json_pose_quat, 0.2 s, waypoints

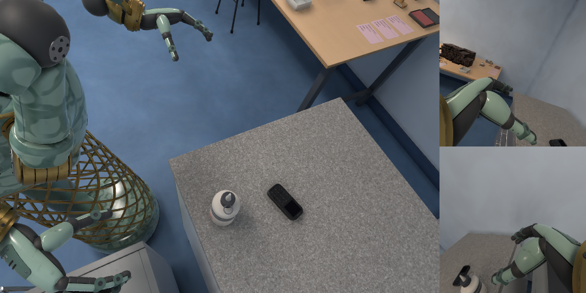R 152 -380 1157, 83 2 -56, -2 -100 -7, 72, tips 13 -3 104, 18 81 105, 3 82 105. L 399 -45 1130, 35 -86 -38, -93 -38 0, 81, tips 13 10 103, 18 -89 104, 3 -89 105. Camera 233 -466 1535, 26 39 -88, 91 -42 9
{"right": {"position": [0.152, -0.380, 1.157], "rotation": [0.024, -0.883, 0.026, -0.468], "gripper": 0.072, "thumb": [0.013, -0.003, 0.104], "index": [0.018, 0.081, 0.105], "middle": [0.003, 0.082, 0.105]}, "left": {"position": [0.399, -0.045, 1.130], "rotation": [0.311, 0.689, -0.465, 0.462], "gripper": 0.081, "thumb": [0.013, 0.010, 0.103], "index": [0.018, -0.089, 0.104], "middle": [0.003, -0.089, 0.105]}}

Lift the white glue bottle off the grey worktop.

{"right": {"position": [0.176, -0.376, 1.162], "rotation": [0.021, -0.904, -0.023, -0.426], "gripper": 0.057, "thumb": [0.013, 0.005, 0.104], "index": [0.018, 0.075, 0.105], "middle": [0.003, 0.076, 0.105]}, "left": {"position": [0.399, -0.044, 1.130], "rotation": [0.311, 0.688, -0.464, 0.462]}}
